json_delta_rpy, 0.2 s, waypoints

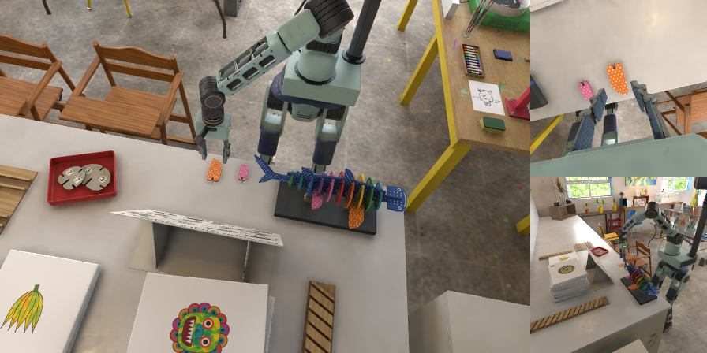R 403 -283 85, 0 0 -100, -1 -100 0, 56. Base. Camera 1120 -94 1100, -55 -1 -83, -15 98 9

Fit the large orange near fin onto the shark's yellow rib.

{"arm": {"position": {"x": -0.2, "y": -0.5, "z": -16.7}, "rotation": {"roll": -0.4, "pitch": -0.4, "yaw": 0.0}}, "base": {"forward": 0.0, "left": -0.2, "turn_left": 0.0}}
